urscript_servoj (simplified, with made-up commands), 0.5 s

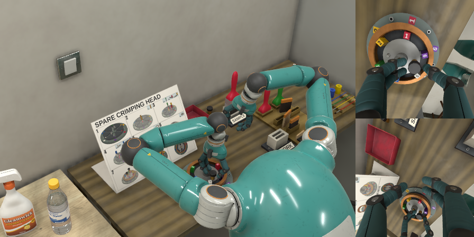R joints 110 76 -49 134 95 -97 -127, 427 -161 965, 31 6 -95, -80 -52 -29, 30, tips 0 -24 145, 12 23 147, -12 23 146. L joints 114 42 -67 125 -84 95 -55, 342 8 870, 0 0 -100, -96 -28 0, 33, tips 0 25 145, 12 -24 147, -12 -24 147. Torso joints 361. Base. Camera -616 921 2172, 62 -48 -63, -60 -80 2
right: servoj([1.9116, 1.3200, -0.8511, 2.3354, 1.6607, -1.6992, -2.2201])
right: rq_move(195)
right: set_thumb([0.000, -0.024, 0.145])
right: set_index([0.012, 0.023, 0.147])
right: set_middle([-0.012, 0.023, 0.146])
left: servoj([1.9979, 0.7275, -1.1630, 2.1795, -1.4682, 1.6609, -0.9566])
left: rq_move(189)
left: set_thumb([0.000, 0.025, 0.145])
left: set_index([0.012, -0.024, 0.147])
left: set_middle([-0.012, -0.024, 0.147])
set_torso([0.361])
set_base([0.000, 0.000, 0.0000])

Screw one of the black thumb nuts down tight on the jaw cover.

right: servoj([1.9073, 1.3198, -0.8534, 2.3366, 1.6572, -1.6964, -2.2202])
right: rq_move(194)
right: set_thumb([0.000, -0.025, 0.145])
left: servoj([2.0261, 0.7425, -1.2018, 2.1807, -1.4575, 1.6206, 0.1952])
left: set_thumb([0.000, 0.026, 0.146])
left: set_middle([-0.012, -0.025, 0.146])
set_torso([0.362])
set_base([0.000, 0.000, -0.0002])
